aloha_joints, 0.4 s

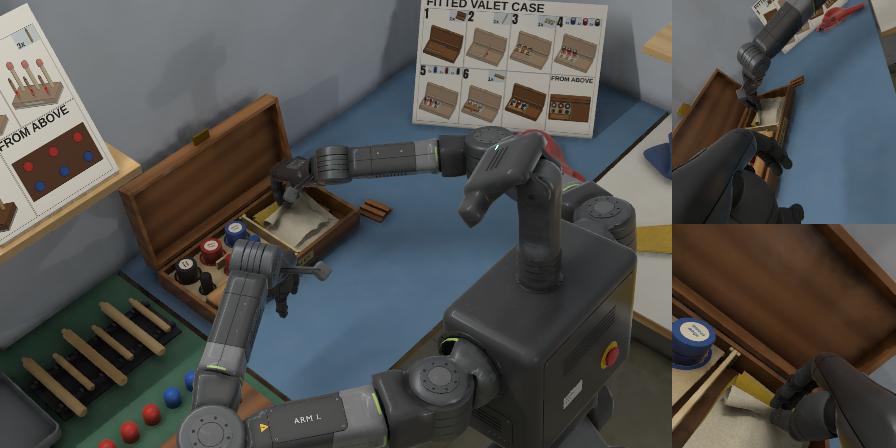R joints 84 21 -84 64 39 -54 57, 724 -118 50, 21 -1 -98, 98 0 21, 0, tips 16 39 125, 23 52 126, 6 50 127, -10 43 56, -22 42 51. L joints 98 60 -78 120 94 -65 6, 431 157 182, 0 1 -100, -57 82 1, 40, tips 15 -19 124, 24 -74 125, 6 -74 125, -10 -40 66, -21 -39 60. Torso joints 231. Base. Camera -484 926 1496, 51 -51 -69, -73 -68 -5
[1.707, 1.050, -1.366, 2.092, 1.639, -1.129, 0.100, 0.42, 0.015, -0.019, 0.124, 0.024, -0.074, 0.125, 0.006, -0.074, 0.125, -0.010, -0.040, 0.066, -0.021, -0.039, 0.060, 1.462, 0.371, -1.472, 1.122, 0.689, -0.935, 1.003, 0.00, 0.016, 0.039, 0.125, 0.023, 0.052, 0.126, 0.006, 0.050, 0.127, -0.010, 0.043, 0.056, -0.022, 0.042, 0.051, 0.231, 0.000, 0.000, 0.000]

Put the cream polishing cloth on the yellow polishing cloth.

[1.707, 1.050, -1.366, 2.091, 1.640, -1.129, 0.099, 0.43, 0.015, -0.019, 0.124, 0.024, -0.074, 0.126, 0.006, -0.074, 0.125, -0.010, -0.040, 0.066, -0.021, -0.039, 0.060, 1.461, 0.357, -1.471, 1.089, 0.690, -0.920, 0.991, 0.00, 0.018, 0.071, 0.111, 0.020, 0.038, 0.119, 0.004, 0.034, 0.117, -0.010, 0.044, 0.055, -0.021, 0.042, 0.051, 0.231, 0.000, 0.000, 0.000]
